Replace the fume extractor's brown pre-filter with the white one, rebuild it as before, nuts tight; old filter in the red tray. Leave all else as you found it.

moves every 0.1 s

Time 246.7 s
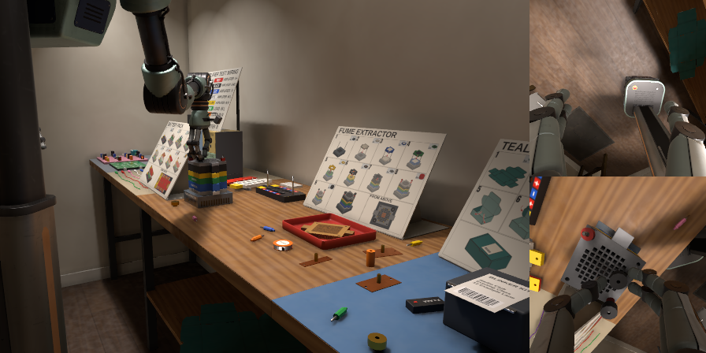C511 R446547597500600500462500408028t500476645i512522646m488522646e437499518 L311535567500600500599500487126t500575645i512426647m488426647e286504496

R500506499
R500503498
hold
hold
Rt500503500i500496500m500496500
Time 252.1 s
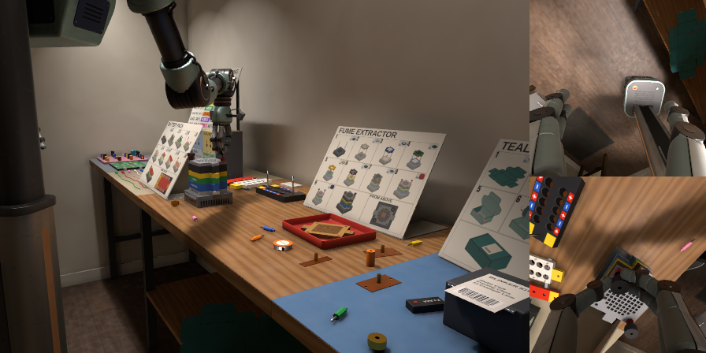C511 R465544599500600500462500408014t500484644i512512644m488519646e451495521 L311535567500600500599500487126t500575645i512426647m488426647e286504496

R501496498
R501496498
Rt500507498i500498499m500488496
Rt500505499i500499500m500489497
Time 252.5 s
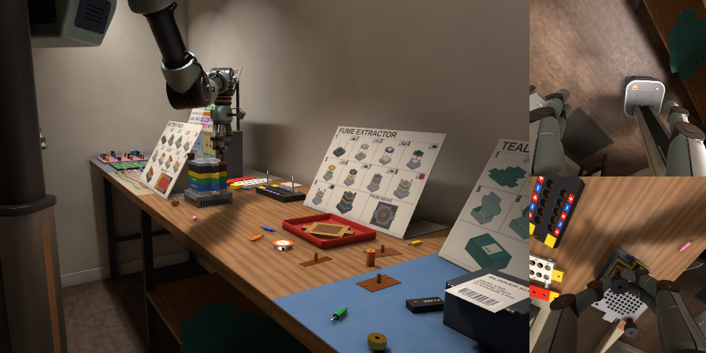C511 R465543599500600500462500408014t500484644i512512645m488519647e452495521 L311535567500600500599500487126t500575645i512426647m488426647e286504496

hold
Rt500507498m500490497
hold
R496497501
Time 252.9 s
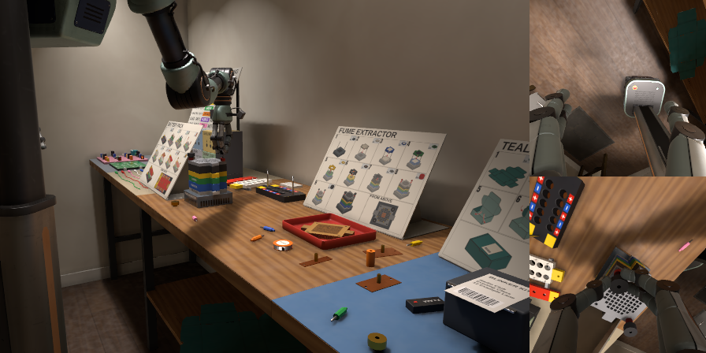C511 R465543598500600500462500408015t500483645i512512645m488519647e452495521 L311535567500600500599500487126t500575645i512426647m488426647e286504496

R489493502
R479493504
R471497506
R472506506
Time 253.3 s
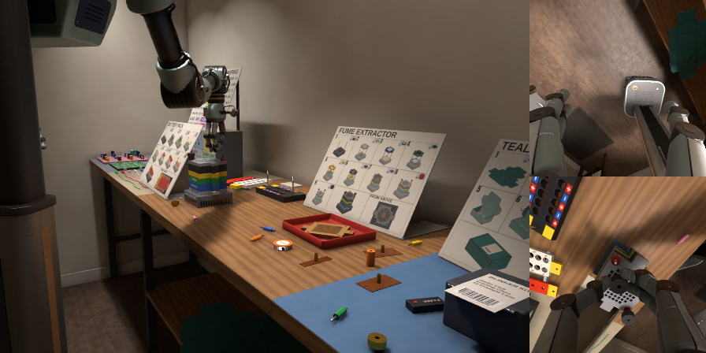C511 R459541600500600500462500408015t500483645i512512645m488519647e446495522 L311535567500600500599500487126t500575645i512426647m488426647e286504496

R482515504
R493519501
R499515499
R501509498t500504499m500495499
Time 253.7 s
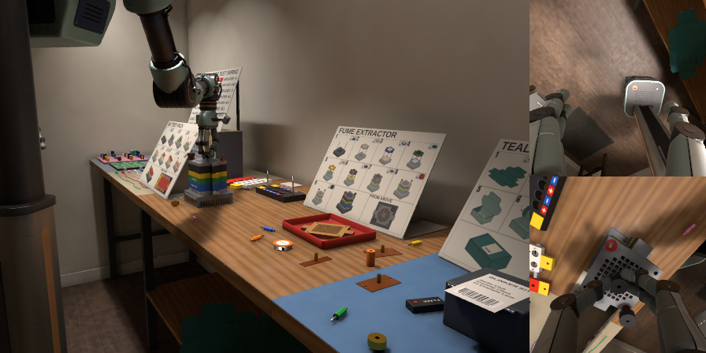C511 R452548602500600500462500408015t500483645i512512645m488519647e442495523 L311535567500600500599500487126t500575645i512426647m488426647e286504496

Rt500500499i500499500m500499500
R500500499t500498500i500502500m500501500
Rt500497500i500503500m500503500
R500495499t500496500i500505500m500504500
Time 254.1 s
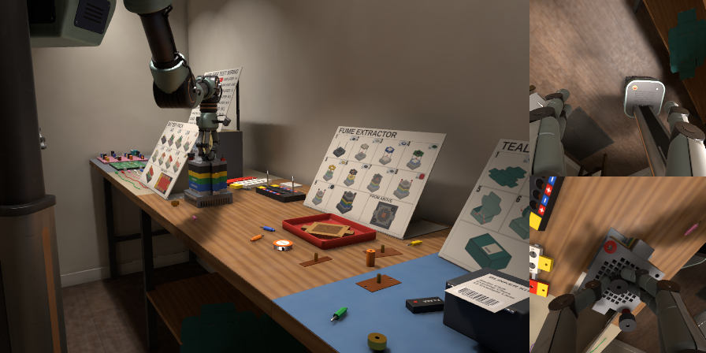C511 R453549602500600500462500408018t500481645i512513645m488520647e442495523 L311535567500600500599500487126t500575645i512426647m488426647e286504496

R500486499t500495500i500509500m500505499
R500481499i500508501m500502500
R500480499
R500484499i500503501m500499500
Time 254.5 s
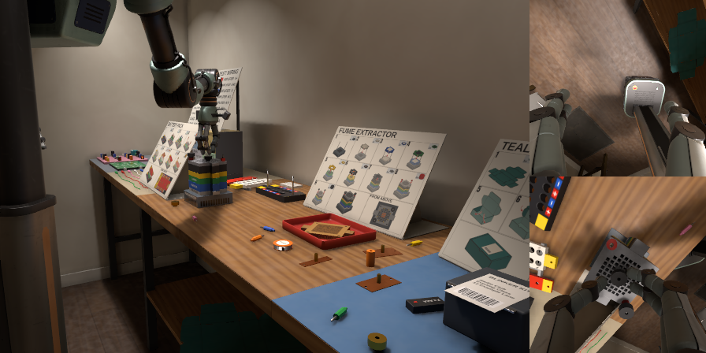C511 R453542602500600500462500408029t500476645i512521646m488524647e442495523 L311535567500600500599500487126t500575645i512426647m488426647e286504496

hold
Ri500501500
hold
hold
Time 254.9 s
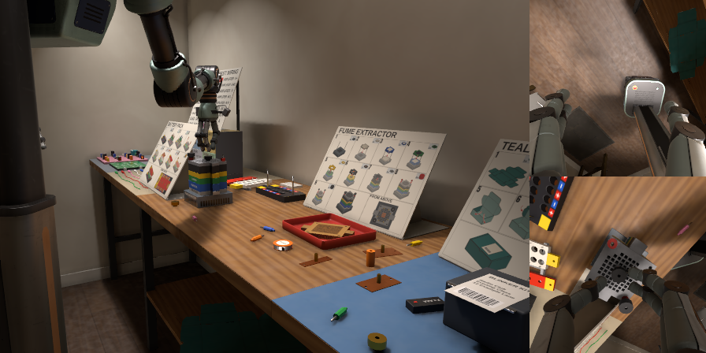C511 R453541602500600500462500408030t500476645i512523646m488523647e443495524 L311535567500600500599500487126t500575645i512426647m488426647e286504496

R498506500m500499500
R496513500
R497515500
R499514499
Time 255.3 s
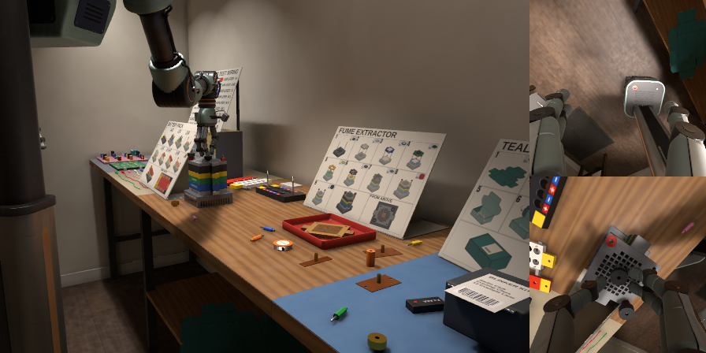C511 R451546602500600500462500408029t500476645i512523646m488523647e442495523 L311535567500600500599500487126t500575645i512426647m488426647e286504496

R501510499
R501507499
hold
hold
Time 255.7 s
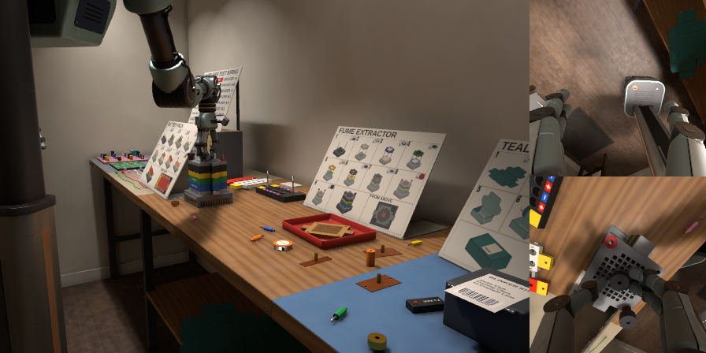C511 R451548602500600500462500408029t500476645i512523646m488522647e442495523 L311535567500600500599500487126t500575645i512426647m488426647e286504496

Rt500503500i500496500m500496500
Rt500510500i500495500m500495500
Rm500495500
Rt500504500i500495500m500495500
Ri500498499m500497499
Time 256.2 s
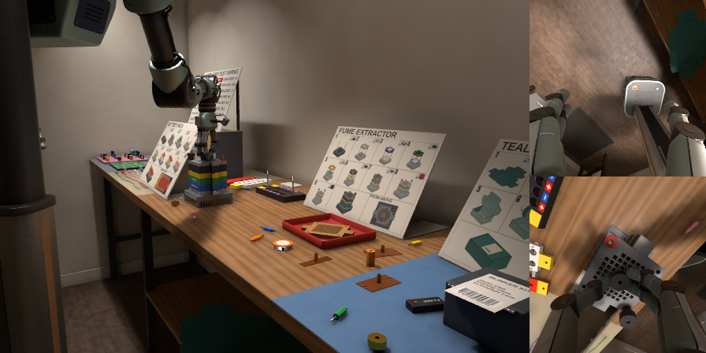C511 R451548602500600500462500408020t500482646i512519647m488519647e442495523 L311535567500600500599500487126t500575645i512426647m488426647e286504496

Rt500506497i500494498m500494498
Rt500512495i500492497m500491497
Rt500513494i500491497m500491496
R500498499t500513495i500490497m500490496
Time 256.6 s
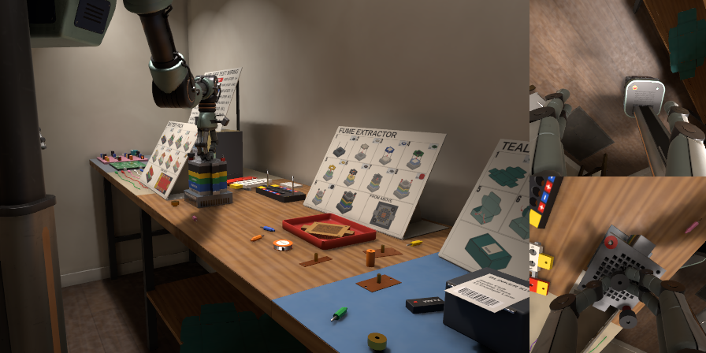C511 R451548602500600500462500408018t500483645i512518646m488518647e442495523 L311535567500600500599500487126t500575645i512426647m488426647e286504496

R500489498
R501480498
R508478497
R517483495
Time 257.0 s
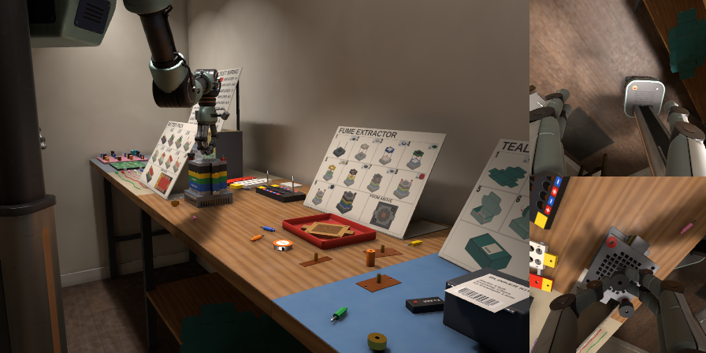C511 R452543602500600500462500408017t500483645i512518646m488518646e442495523 L311535567500600500599500487126t500575645i512426647m488426647e286504496

R526491493
R529497492
R524502492
R514505495
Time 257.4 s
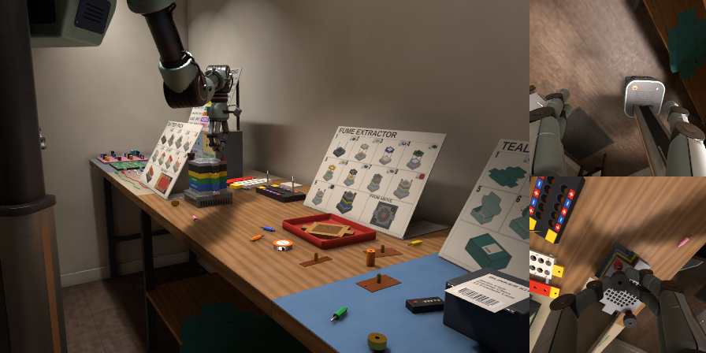C511 R462540600500600500462500408017t500483645i512518646m488518646e450495522 L311535567500600500599500487126t500575645i512426647m488426647e286504496

R506504497
hold
hold
hold
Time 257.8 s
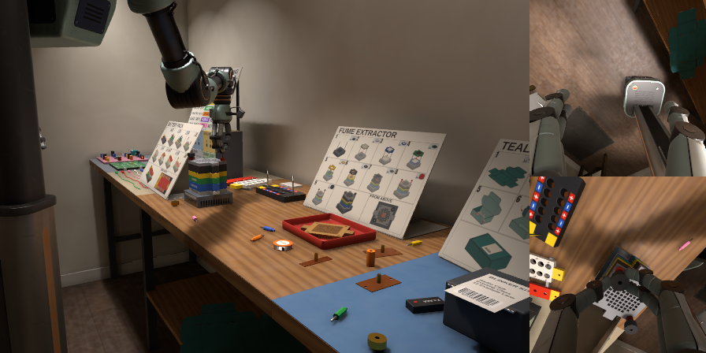C511 R464542599500600500462500408017t500483645i512518646m488518646e451495521 L311535567500600500599500487126t500575645i512426647m488426647e286504496

hold
hold
hold
R500500499
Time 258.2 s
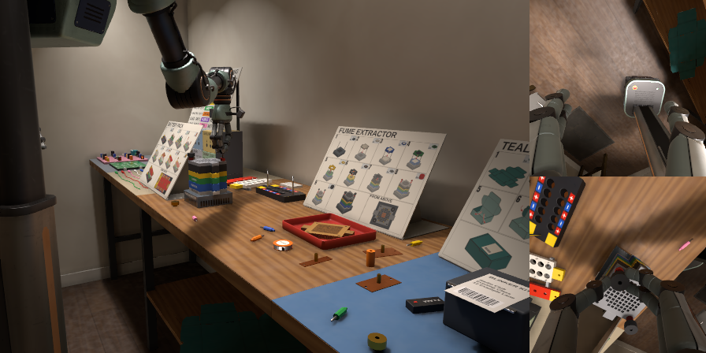C511 R465542599500600500462500408017t500483645i512518646m488518646e451495521 L311535567500600500599500487126t500575645i512426647m488426647e286504496

R501501499
R500502499
R500502499
R500502499
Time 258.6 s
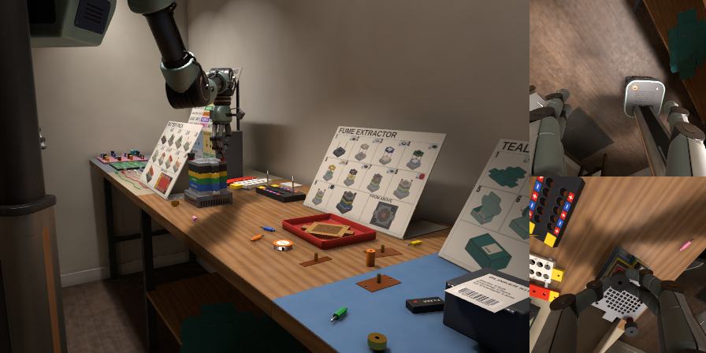C511 R465543599500600500462500408017t500483645i512518646m488518646e451495521 L311535567500600500599500487126t500575645i512426647m488426647e286504496

R500502499
hold
hold
hold
